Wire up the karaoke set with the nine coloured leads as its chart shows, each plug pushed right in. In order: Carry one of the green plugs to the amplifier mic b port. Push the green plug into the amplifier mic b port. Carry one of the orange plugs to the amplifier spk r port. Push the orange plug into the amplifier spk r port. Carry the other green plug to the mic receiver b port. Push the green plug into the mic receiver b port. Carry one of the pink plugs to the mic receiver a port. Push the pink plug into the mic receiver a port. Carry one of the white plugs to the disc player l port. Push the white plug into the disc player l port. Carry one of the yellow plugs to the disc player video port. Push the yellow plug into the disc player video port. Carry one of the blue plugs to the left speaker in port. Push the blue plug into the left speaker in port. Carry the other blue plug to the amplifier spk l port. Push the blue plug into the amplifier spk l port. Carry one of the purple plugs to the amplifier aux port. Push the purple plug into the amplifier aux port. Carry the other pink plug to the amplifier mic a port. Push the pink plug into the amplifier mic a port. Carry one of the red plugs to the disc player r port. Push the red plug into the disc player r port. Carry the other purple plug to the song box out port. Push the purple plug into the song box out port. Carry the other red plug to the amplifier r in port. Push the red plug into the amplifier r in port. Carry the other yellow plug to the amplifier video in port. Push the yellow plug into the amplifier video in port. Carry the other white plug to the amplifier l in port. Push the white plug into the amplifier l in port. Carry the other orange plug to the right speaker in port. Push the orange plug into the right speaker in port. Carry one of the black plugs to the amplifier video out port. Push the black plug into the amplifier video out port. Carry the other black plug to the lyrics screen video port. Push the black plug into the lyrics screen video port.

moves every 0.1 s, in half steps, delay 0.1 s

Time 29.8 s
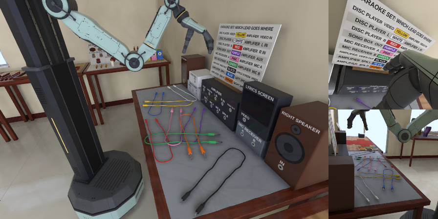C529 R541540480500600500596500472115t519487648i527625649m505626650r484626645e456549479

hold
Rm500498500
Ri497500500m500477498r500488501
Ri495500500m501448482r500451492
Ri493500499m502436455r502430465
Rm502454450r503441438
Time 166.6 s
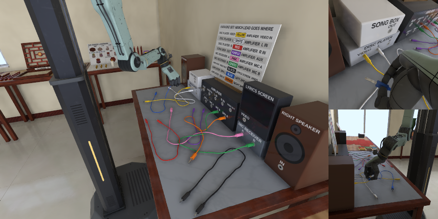C529 R512612545502595531564522427002t523540628i524568630m508554575r486552567e451547469

B500500534
R498500501 B500500544
B500500548
R498500501 B500500544
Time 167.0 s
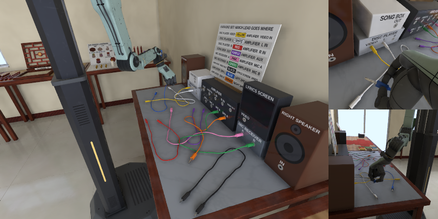C529 R502612553499595531571522433002t523540628i524568630m508554575r487552567e448547472

B500500534
B500500520
hold
R504500499501500502500
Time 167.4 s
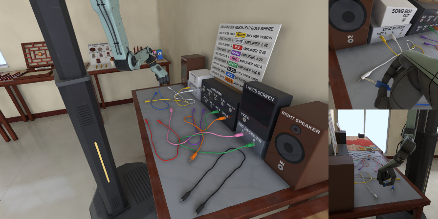C529 R489613560496595530577522441002t523540628i524568630m508554575r487552567e444547475

hold
hold
hold
R511496507503512503500
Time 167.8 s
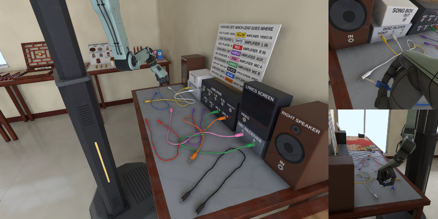C529 R489613561496595531577523441002t523540628i524568630m508554575r487552567e444547475

R525492512505526507500
R538488518507538508500t502509495m500500501
R545486525512546509500t502508496
R550484527514552510500t502510495i502491495
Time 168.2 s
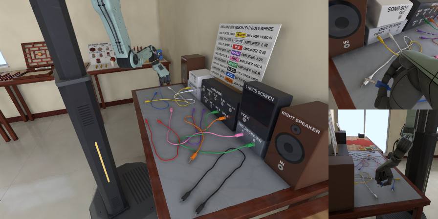C529 R494611563498594535565528429002t523540628i524568630m508554575r487552567e447545480

R552484526513554508500t502512494i502489494
R554494526513550506500t502514493i503487492
R551510525512542504500t502516492i503485491
R545530518508526504500t502518491i503484490
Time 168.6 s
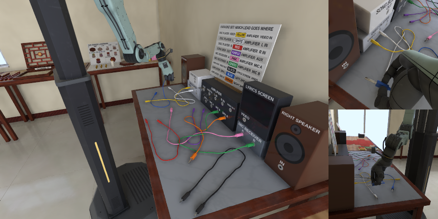C529 R506608570508589544530540413001t524541628i525568630m508554575r487552567e455540491

R534542513503512501500i502483489
R525540506t503520490i502481489
R516530503502500499500
R507514502
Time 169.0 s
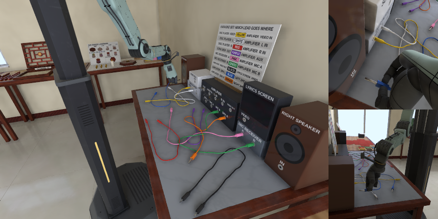C529 R515617573513588546518543412000t523541628i525568630m508554575r487552567e461535498

R502504499
Rt504518491i503483490
Rt503514494i502487493m500500499
Rt502509496i501491496r500500499
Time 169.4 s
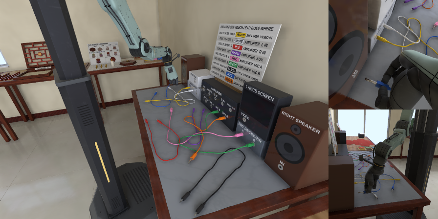C529 R516619573513588546518544412000t523541628i525567630m508554575r487552567e462535499

Rt502509496
hold
Ri502491495m500500501r500500501
hold
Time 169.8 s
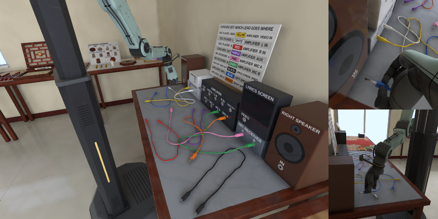C529 R516619573513588546518544412001t523541628i524568631m508554575r487552566e462535499

hold
hold
hold
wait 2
R510506503501502496500
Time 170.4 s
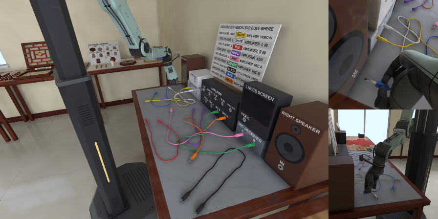C529 R516619573513588546518544412001t523541628i525568631m508554575r487552567e462535499

R519512506501504491500
R522510507
R522506507501502496500t502511495i502489493
R516504503t502512495i502488493
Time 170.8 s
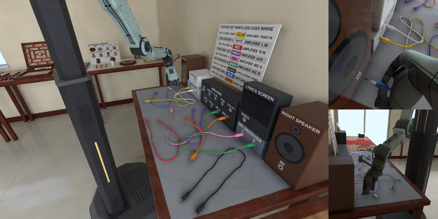C529 R519621574517587546518544412001t523541628i525568631m508554575r487552567e463533501

R509500501
R508498504
R508498504t502512494
R510498503501502497500
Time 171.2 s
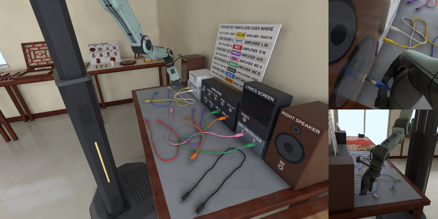C529 R522621575518587546518543412001t523541628i524568631m508554575r487552567e465531503

R511498502502502493500
R510496503502502493500
R509496501502504493500
R511498502502504493500
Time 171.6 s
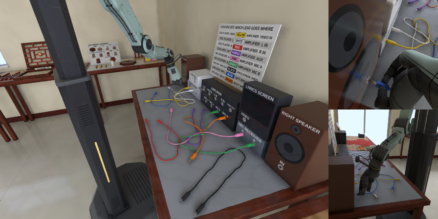C529 R524620576522586547519544412001t523541628i524568631m508554575r487552567e465531503

R511500502502504493500t503514494i503486492
R510498503t503516492i503485490
Rt503518491i503483489
Rt503520490i502481488
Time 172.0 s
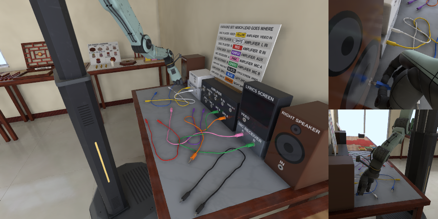C529 R526620576527584547519544412001t523541628i527568631m508554575r487552567e465530504

hold
hold
Rt503515492i503486491
Rt501505498i501495498
Rt500499500i501500500
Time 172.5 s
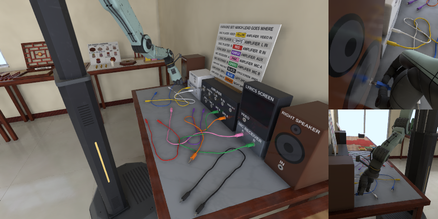C529 R526620576527584547519544412000t522541628i525567631m508554575r487552567e465530504

hold
Rt500499500i500500499
R501500502i500501499
Rt501497500i500503500
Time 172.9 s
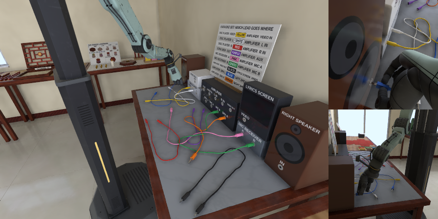C529 R526620576527584547518544412003t522539629i525569631m508554575r487552567e465530504

Rt501493500i499508499m500499504r500498503
Rt500494500i498509499m500498508r500497507
Rt500498500i499505500m500498509r500497508
Rt500502500i499500500m499499508r500498508
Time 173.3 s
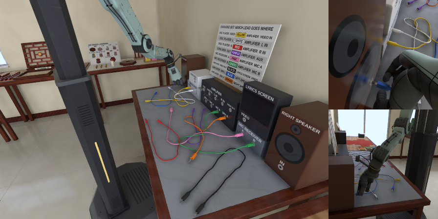C529 R526620576527584547518544412013t523533629i524578630m508552581r487549572e465530504

Rm499500506r500499506
Ri500499500
R491502499501504497500m500501502
R482502496501508496500
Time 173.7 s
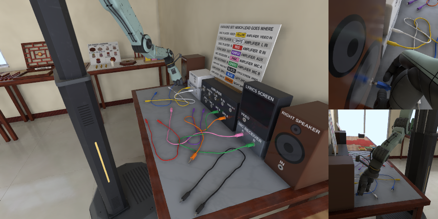C529 R526620576527584547518544412010t523536629i523577630m508552588r487548579e465530504

R479502495501510496500
R482502496501510496500m500500501
R489502498
R496502499
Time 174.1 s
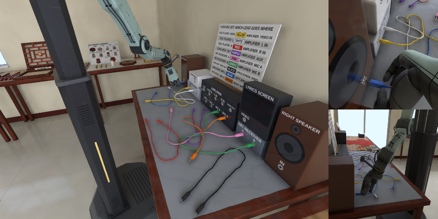C529 R522621575533583546514544411010t523536629i523577630m508552589r487548579e462532503

R502500499
R502500499
R500500500
R498500501
hold
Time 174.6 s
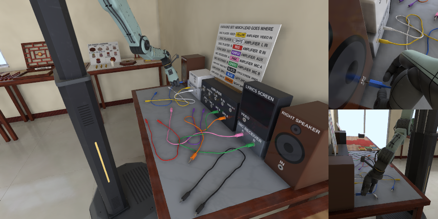C529 R522621575533583546513544411010t523536629i523577630m508552590r487548579e462532503

R498500501
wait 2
Rt500501500i500498500
Rt500504500i501495500
hold
Ri501495500
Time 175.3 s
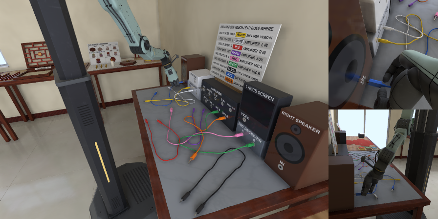C529 R522621575533583546513544411006t523538629i524574631m508552590r487548579e462532503

Ri500495500
Rt499501500i500495500
Rt499502500i500495500
Rt500504500i501495500
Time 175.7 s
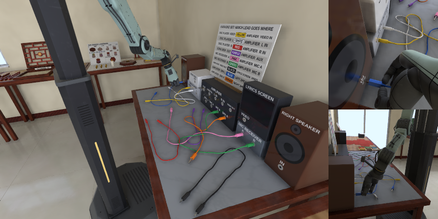C529 R522621575533583546513544411001t522540629i524568631m508552590r487548579e462532503

Rt500504500i500495500
Rt501500500i500499500
Rt501508496i501492495m500500498r500501499
Rt502516492i503485491m500500496r500500497
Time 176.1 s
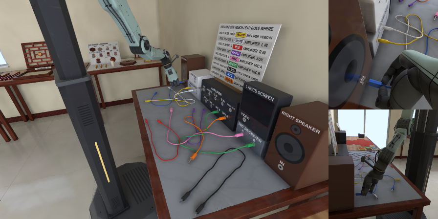C529 R522621575533583546513544411000t522542629i525566632m508552590r487548579e462532503

Rt503522488i504480487r500500496
R505498502500502500500t503519489i504483489m500500496
R511496500t502514492i502487492m500500496r500500497
R513496502t502513493i502488493m500500496r500500497
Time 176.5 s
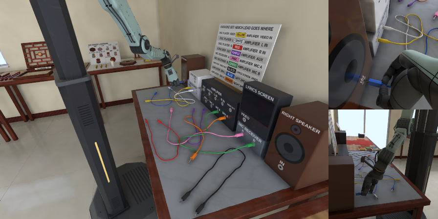C529 R522621575533583545513543411000t521545628i525564630m508552585r487548575e462531504

R518496504t503515492i503486492m500500496r500500497
R524494507t503517491i502484490m500500496r500501497
R526494508t504518489i503482488m500500496r500501497
R526494508t505519489i504481488m500500497r500501497
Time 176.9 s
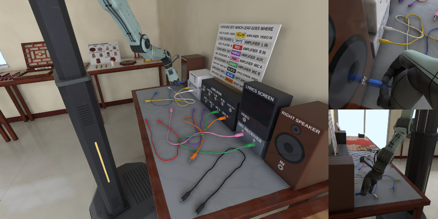C529 R523621575533583545512543411000t520545628i525564630m508552579r487549571e463530505

R527492510m500501497r500501497
R527490510r500501498
R525490510
R522490509m500501500r500502499
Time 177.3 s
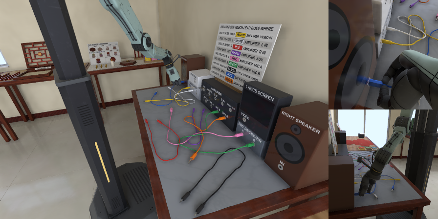C529 R525621576533583544512543411000t520545628i525564630m508553576r487550568e465528507

hold
R512494504
R504496499
R504496499
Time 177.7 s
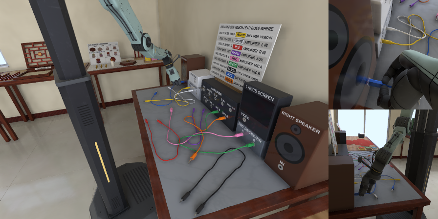C529 R525621576534583545512543411000t520545628i525564630m508554576r487552567e465528507

hold
R504496501
hold
R502500499500500500500
hold
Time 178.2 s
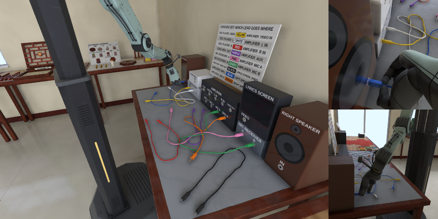C529 R525621576534583545512543411000t521545628i525564630m508554576r487552567e464529506

hold
hold
R500500500
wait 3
Rt504520489
Rt503517490i503485490m500500501r500499501
Rt502505497i501497496m500498504r500498505
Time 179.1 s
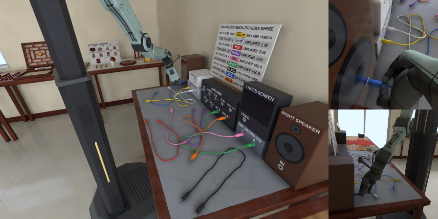C529 R525621576534583545512543411000t521545628i525563630m508554576r487552567e464529507

Rt501493501i498510499m500499508r500498508
Rt501490500i498514500m500499512r500497511
Rt501489501i498514501
Rt500494500i499507501r500499504
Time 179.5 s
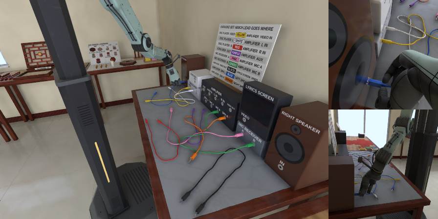C529 R525621576534583545512543411006t522538629i524574630m508552587r487548578e464529507

Rt500499500i500501500
Ri500499500
R490496497
R478488493
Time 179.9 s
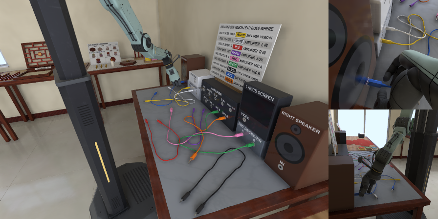C529 R525621576534583545512543411011t522535629i523578630m508552589r487548580e464529506

R461478486497496499500
R448470478497492499500
R443470469494484500500
R441470459489474500500
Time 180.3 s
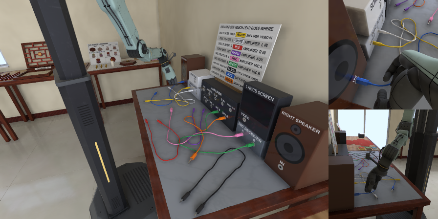C529 R515616572532584545517542411011t522535629i523578630m508552589r487548580e458536498

R441472453487466498500
R438480443482456498500
R434486438479450495500
R433492435478448493500
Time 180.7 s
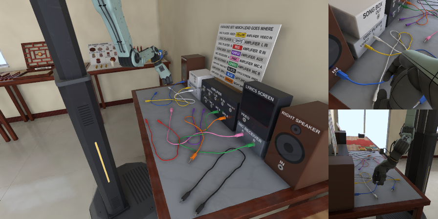C529 R501610561520589542543531415011t522535629i523578630m508552589r487548580e448545482

R433498435480446490500
R433502435479446488500
R433502437481448488500
R439504441485452486500
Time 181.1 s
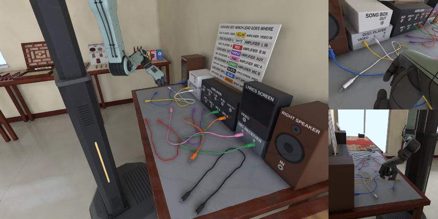C529 R487610548512593535572516433011t522535629i523578630m508552589r487548580e440550461

R445510445487456488500
R456524458490464491500
R469536471493474492500
R483540483496486495500
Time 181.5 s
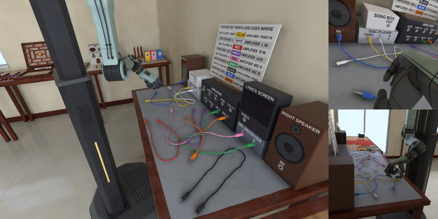C529 R474613535511595528592501461011t522535629i523578630m508552589r487548580e438550443

R492534494
R497518499
R500504500
hold
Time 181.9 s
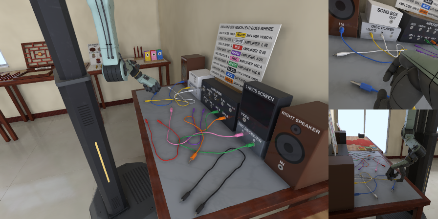C529 R472619534511595528594500465011t522535629i523578630m508552589r487548580e438550440

hold
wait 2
R502500499
hold
R502500499
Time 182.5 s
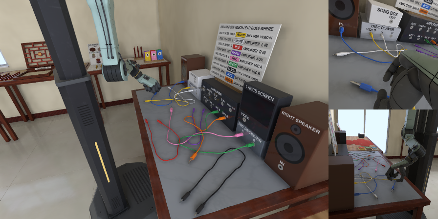C529 R472619533511595528594500465011t522535629i523578630m508552589r487548580e438550440

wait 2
R501500502
R504504511500498500500
R507508525
R509512533500498500500
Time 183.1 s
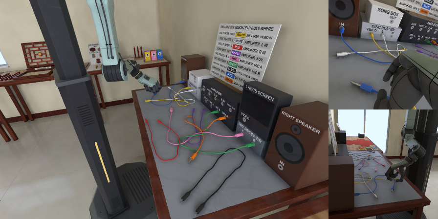C529 R473619534511596528594500465011t522535629i523578630m508552589r487548580e438550441

R509518533500496500500
R507522525
R503524516
R503522508
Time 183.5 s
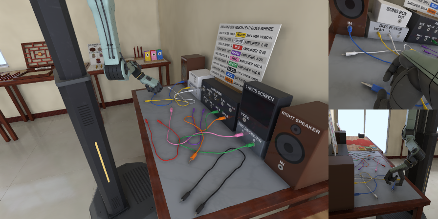C529 R475623541510596528594500467011t522535629i523578630m508552589r487548580e438551448

R501520504
R501516502
R500510500
R500504500
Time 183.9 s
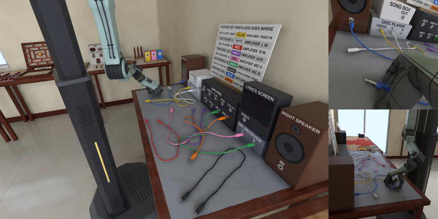C529 R475628542510596528594500467011t522535629i523578630m508552589r487548580e438551450

hold
hold
Rt500502500i500497500
Rt500504500i501495500
R500504500
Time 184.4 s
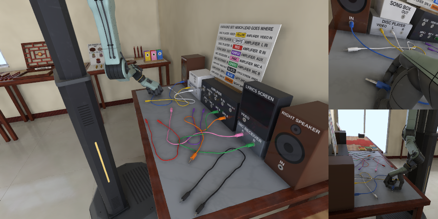C529 R475629542510595528594500467009t522536628i523577630m508552589r487548580e438551450

Ri501495500
R501506497i500495501
hold
R499504498t499499501i500495500
